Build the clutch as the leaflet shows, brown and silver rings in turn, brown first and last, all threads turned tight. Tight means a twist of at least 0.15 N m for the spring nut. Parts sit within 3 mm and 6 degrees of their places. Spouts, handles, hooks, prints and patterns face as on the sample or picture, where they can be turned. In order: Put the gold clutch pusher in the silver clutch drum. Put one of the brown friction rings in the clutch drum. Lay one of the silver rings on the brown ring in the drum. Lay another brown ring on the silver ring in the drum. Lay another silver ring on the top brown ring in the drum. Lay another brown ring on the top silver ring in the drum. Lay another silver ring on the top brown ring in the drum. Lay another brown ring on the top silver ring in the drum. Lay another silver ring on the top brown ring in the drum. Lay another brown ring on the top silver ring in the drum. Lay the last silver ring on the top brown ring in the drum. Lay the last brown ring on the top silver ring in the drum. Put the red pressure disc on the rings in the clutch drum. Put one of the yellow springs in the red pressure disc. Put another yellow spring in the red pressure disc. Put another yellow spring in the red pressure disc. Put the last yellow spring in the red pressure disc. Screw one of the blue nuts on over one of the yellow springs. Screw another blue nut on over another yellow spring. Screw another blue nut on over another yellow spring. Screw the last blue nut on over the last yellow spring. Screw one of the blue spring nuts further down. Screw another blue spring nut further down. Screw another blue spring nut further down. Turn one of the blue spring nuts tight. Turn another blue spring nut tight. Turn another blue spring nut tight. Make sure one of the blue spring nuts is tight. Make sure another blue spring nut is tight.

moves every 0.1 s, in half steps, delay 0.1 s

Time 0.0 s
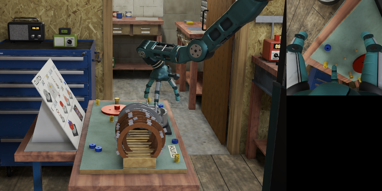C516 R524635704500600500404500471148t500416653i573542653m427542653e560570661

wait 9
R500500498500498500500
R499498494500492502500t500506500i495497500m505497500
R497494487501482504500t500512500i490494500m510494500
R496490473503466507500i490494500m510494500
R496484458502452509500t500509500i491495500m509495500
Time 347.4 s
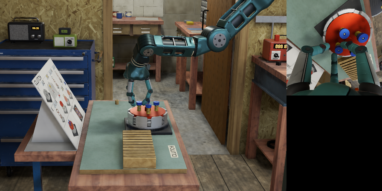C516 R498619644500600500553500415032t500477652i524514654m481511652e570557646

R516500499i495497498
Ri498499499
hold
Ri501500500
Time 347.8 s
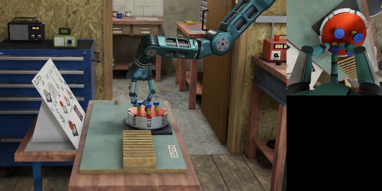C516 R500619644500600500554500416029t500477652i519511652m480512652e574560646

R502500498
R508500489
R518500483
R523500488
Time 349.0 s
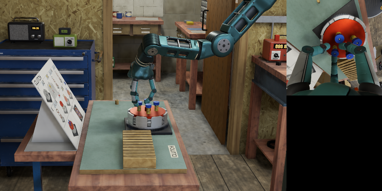C516 R501620647500600500554500416033t500477653i520511652m474515654e575562648

R474500486
R483498476m506496498
R496498473m500500501
R496500471m498501501
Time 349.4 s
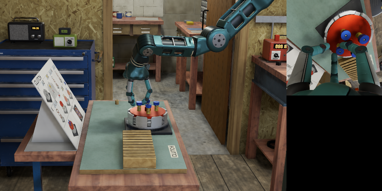C516 R497620646501600500553500415031t500477652i524514653m482510651e570557646

R494500470i495497499
R507498475i493496498
R524500483i491495498
R531502500
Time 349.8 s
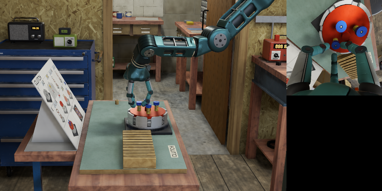C516 R499620640500600500553500416030t500477652i521512653m480511652e570557644

R524500511i499500500
R512502521i502501500
R499502522t500504498
R491498514t500504499i502501500
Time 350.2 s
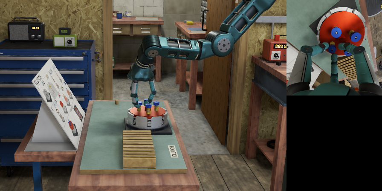C516 R502620643500600500554500416029t500475653i519511652m480511652e575561645

Rt500501500
hold
hold
R502500502500470500500
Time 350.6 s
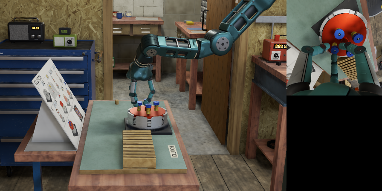C516 R500620644500600500553500416029t500477652i520511652m480511652e574560646

R502500502500440500500t500504498i496498498m505497498
R502500502500414500500t500501500i499500500m501500500
R500500500500404500500t500504499i495497498m505497498
R498500500500408500500t500510496i487492494m513492493
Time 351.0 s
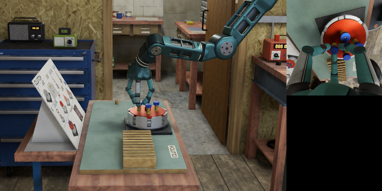C516 R501620644500600500585500447025t500479652i518511651m482510652e578565649

R498500500500424500500t500520490i476486485m524486485
R498500502500456502500t500522488i473485482m528484481
R500498502500490502500t500520489i474485482
R500498502500540500500
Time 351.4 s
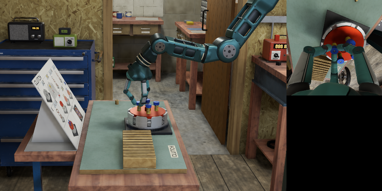C516 R500620644500600500599500489016t500484650i514508650m485508650e582568653

R500498502500584500500
R500498502500608500500t500514492i481489488m520489487
R500498502500614500500t500512494i483490490m518490489
R500498502500616500500
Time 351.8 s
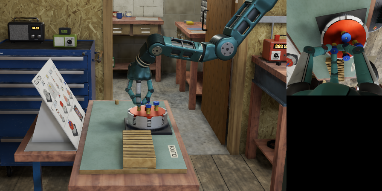C516 R501620644500600500577500436017t500483650i514508650m485509650e579566649

R500498502502614500500t500514493i481490489m520489488
R500498502502604500500i481489488
R498498502500592500500t500516492i478488486m523487485
R499498504500570500500t500509496i487493493m513493493
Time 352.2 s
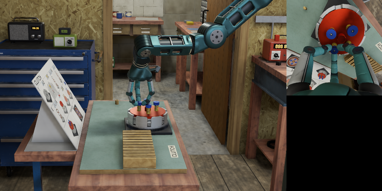C516 R501620644500600500511500401017t500484650i514508650m485509650e567554644

R499498504500538500500t500501500i499499500m501499500
R500500502500496500500t500499500i501500500m499501500
R500500502498454500500
R500500500498424500500
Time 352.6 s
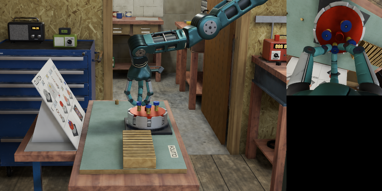C516 R501620644500600501494501400020t500483651i517510651m484509651e561545643

R500502500498404500500i498499499
R500502498500392500500i497498499
R500502500500384500500m502499500
R500500500500384500500t500498501i498499500m501499500
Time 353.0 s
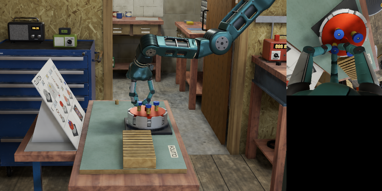C516 R500620644500600500560500420021t500483650i517510651m483510651e573560646

R500500500500386500500t500508497i488493494m513493494
R500500502500394502500t500518491i477487485m523487485
R500500502500430502500t500522488i473484480m527484481
R500500502500478502500i474485481
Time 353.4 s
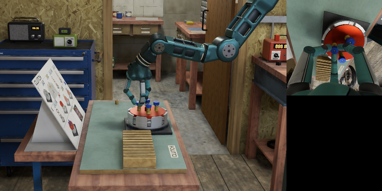C516 R500620644500600500599500484017t500484650i515508650m485509651e582568652

R500500502500534500500
R502500502500580498500t500519489i475486482
R502500502500606498500t500517490i477487484m524486483
R502500500500614500500t500518490i476486484m526485483
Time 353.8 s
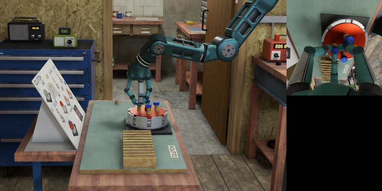C516 R500620644500600500589500454016t500485650i514508650m484509651e581567651

R500498500502616500500t500518490i475486483m527484481
R500498500502616500500
R500498500502606500500
R498498500500592500500
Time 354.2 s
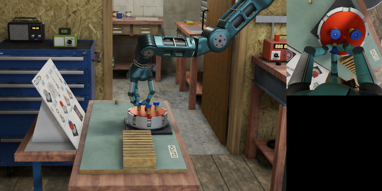C516 R501620644500600500528500404016t500485650i514508650m485509651e571557645

R500498502500572500500t500512494i484491491m517490490
R500498502500540500500t500502499i497498499m503498499
R500498502500502500500t500499500i501500500m499500500
R498500502498458500500
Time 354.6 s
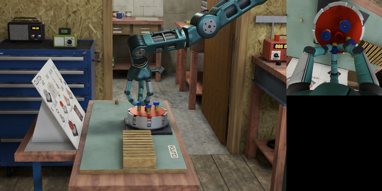C516 R501620644500600500488500401018t500484651i516509651m484509651e560544643

R500500500498428500500
R500500500500406500500
R500502500500392502500
R500502498500386502500i497499499
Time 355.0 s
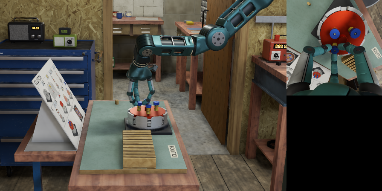C516 R500619644501600500541500409021t500483650i517510651m483510651e569556645

R502500500500384500500t500498501i499500500m500500501
R500500500500386500500t500508497i488493494m512493494
R500500502500392500500t500518491i478488487m523487486
R500500502500426502500t500522487i473485481m528484480
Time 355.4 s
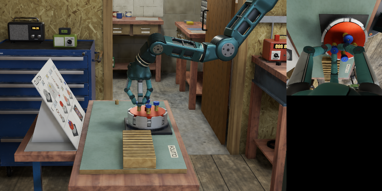C516 R500620644501600500594499467018t500483651i515509650m484509651e580566650

R500500502500472502500t500518490i477486485m524486484
R502500500500528500500t500519489i475485482m527484481
R502500500500576500500
R502500500500604500500
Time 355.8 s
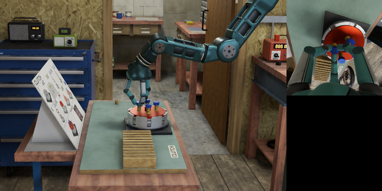C516 R500620644500600500596500474017t500485650i514508650m484509651e582568652

R502500500500614500500
R500500500502616498500
R500500500502616498500
R500498500502608500500
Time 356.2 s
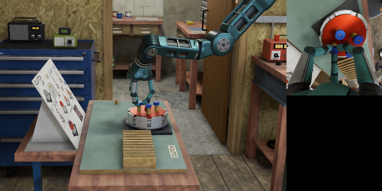C516 R501620644500600500549500413016t500485650i514508650m485509651e574561647

R500498500500596500500
R500498502500576500500t500513494i483490490m518490489
R500498502500544500500t500503499i496498498m505497498
R498498502500506500500t500499500i501500500m499500500
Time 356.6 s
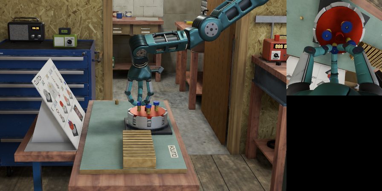C516 R501620644500600500490500400017t500485650i515508650m485509651e562547643

R498500502500462500500
R500500500500430500500
R500500498500408500500
R500500500500394500500
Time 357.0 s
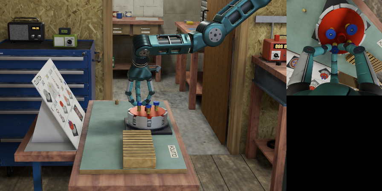C516 R500620644500600500521500402021t500483651i517510651m483510651e566552644

R500502500500386500500i498499499
R502502500500386500500t500497501i501501501m499501501
R500500500500386500500t500507498i490494496m511494495
R500500500500390500500t500517492i479488488m522487487
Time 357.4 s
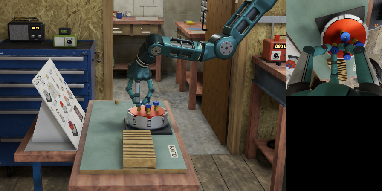C516 R500620644501600500585500447022t500482651i517510651m483510651e578565649

R500500502500422502500t500522487i473484481m528484480
Rt500518490i476486484m524486484
R502500502500524500500t500519489i475485482m527485481
R504500501500572498500
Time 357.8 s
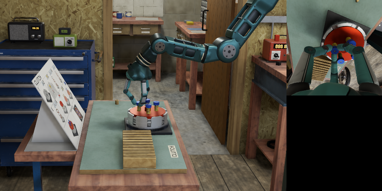C516 R500620644500600500599500487017t500485650i515509650m484509651e583568653

R502500500500602498500
R502500500500612500500
R502498500502616500500
R502498500502618500500
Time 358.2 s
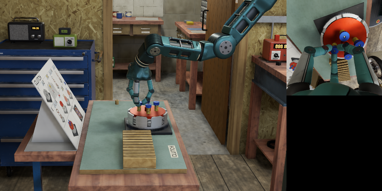C516 R500620644500600499567499426016t500485650i514508650m485509650e577564648

R500498500502610500500
R500498500500596500500
R500498502500580500500
R500498502500550500500
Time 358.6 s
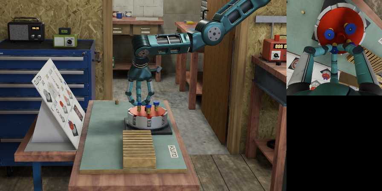C516 R501620644500600500501500400016t500485650i515508650m485509650e565551643

hold
hold
Ri475487483m525486482
Rt500509496i487493493m513493493
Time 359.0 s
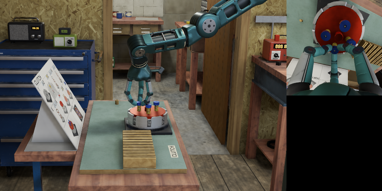C516 R501620644500600500487500401016t500485650i515509650m485509650e560544643

Rt500499500i499500500m501500500
Ri501500500m499500500
Rt500498500i501500500m499501500
Ri500500499
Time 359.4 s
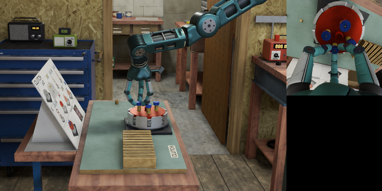C516 R501620644500600500487500401020t500483651i517510651m483510651e560544643

hold
Rm500500499
hold
R500492500
R500482500
R502470500500492500500
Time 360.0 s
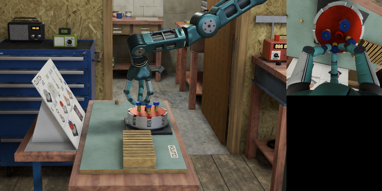C516 R500619644500600500486500401022t500482651i518510651m483510650e560544643

R506460499500480500500
R514456501498466500500t500497501i501501501m499501501
R518460502496450497500t500495502i502501502m498501502
R524470503496436497500i503502502m497502502
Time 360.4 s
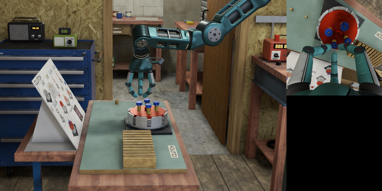C516 R502611644500600499504499400023t500481651i517510651m482510651e565552644

R524482501498428500500t500497501
R526494501498424500500t500498500
R524498501498424500500
R526500503500424500500t500499500
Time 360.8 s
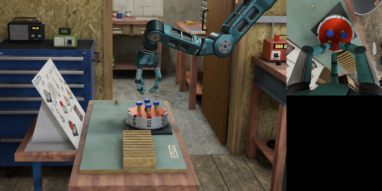C516 R507607644502600498553497415029t500477652i520511652m480512652e576563647

R526502501500424500500
R528506502500424502500
R528510502500424502500
R526518503500428502500
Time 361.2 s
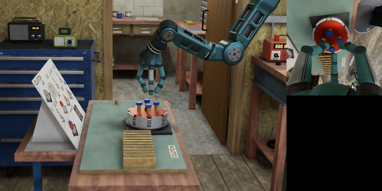C516 R513608645502600499589498454030t500476652i520512652m480512652e586570651

R522524501502436502500
R518524502501452504500
R512520501500468502500
R506514501500482500500
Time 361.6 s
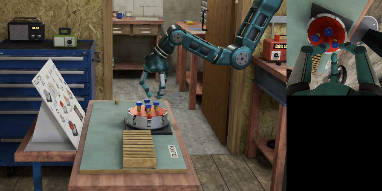C516 R517612645500600500600500494030t500476652i520512652m480512652e595575655

hold
R500502500
hold
hold
R500504500
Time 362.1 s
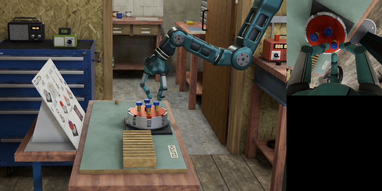C516 R517614645500600500600500499030t500476652i520512652m480512652e597576655

R500512500
R500520500
R500524500
R500522500
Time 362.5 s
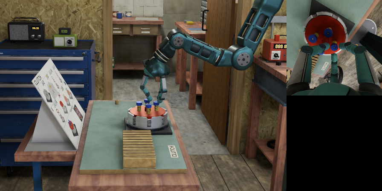C516 R517616645500600500600500499030t500476652i520512652m480512652e597576655

R500516500
R500508500t500505500i496498500m504498500
R498504500498502502500
hold
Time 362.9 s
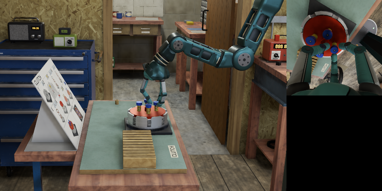C516 R517619645500600500600500499027t500479652i519511652m481511652e598576656

R500500500500502500500t500505500i496498500m504498500
R500500500500526498500t500504500i500500501m504498500
R500500500500566498500t500505500i501500500m499500500
R500500500500596500500t500505497i492495496m508496496
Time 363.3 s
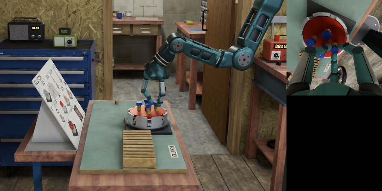C516 R517619645501600499599499486020t500483653i517510653m484509653e598576655

R500500500502610500500t500514492i480488488m520489488
R500500500502616500500t500523486i471483480m530483479
R500498500502616500500t500524486i471483479m530483478
R500498500500612500500
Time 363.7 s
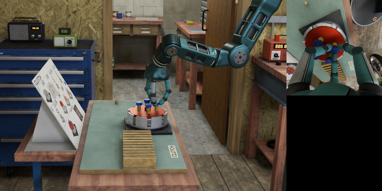C516 R517620645500600500560500420016t500484652i515508652m485508652e591573650

R500498500500608500500t500522487i473484480m528484480
R500498500500578500500t500511494i486492492m514492492
R500498500500536500500t500499500i499500500m500500501
R500498500500484500500i501500500m499500500
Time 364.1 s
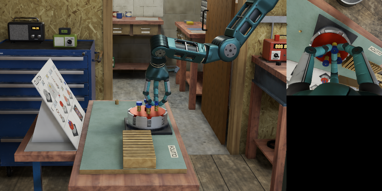C516 R517620645500600500500500400017t500484652i515509652m485508652e581566647

R500498500500436500500t500499500i501501500m499501500
R498500500500402500500t500499499i501501499m498501499
R500500500500388500500t500498499i501501499m498501499
R500500500500386500500
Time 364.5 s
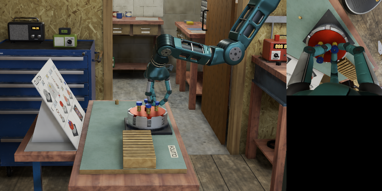C516 R517619645500600500547500411022t500482652i518510652m484510652e586570648

R500500500500384500500t500498501i501500501m499501501
R500500500500386502500t500502501i497498501m502499501
R500500500500392502500
R500500502500422502500t500504500i495497500m504498500
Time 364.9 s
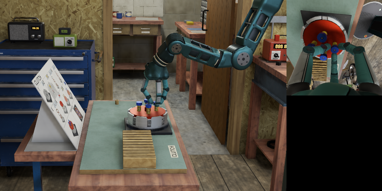C516 R517619645500600500596500473023t500481652i518510653m483510653e596575653

Rt500499500i500500499m505497500
R500502500500518500500t500505498i492495496m507496497
R500502500500564498500t500514493i480489488m519489488
R500502502500596498500t500518491i476486485m523487484
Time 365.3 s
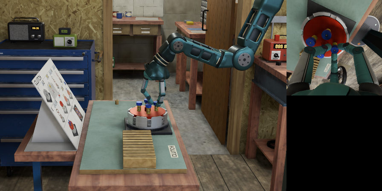C516 R517619645500600500599500486019t500483652i516509653m485509653e598576655

R500500502500610500500
R500500502502616500500t500517491i476486485m523487485
R500498500502618500500t500516492i478487486m521488486
R500498500500614500500
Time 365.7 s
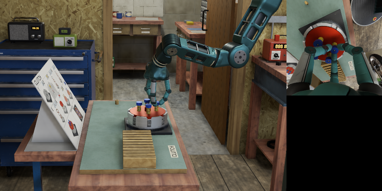C516 R517620645500600500560500420017t500484651i515509652m485508652e591573650

R500498500500608500500t500515492i479488487m520488487
R500498502500578500500t500507497i489494495m510494495
R500498500502536500500t500499500i499500500m500500501
R500498500500484500500i501500500m499500500
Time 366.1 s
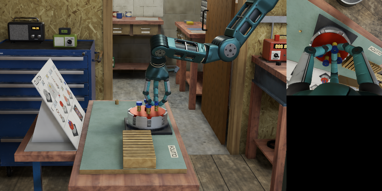C516 R517620645500600500500500400018t500484651i516509653m485509652e581566647

R500500500500436500500t500498500m499501500
R500500500500404500500t500498500i501501499m499501499
R500500500500390500500t500498500i501501499m498501499
R500500500500386500500
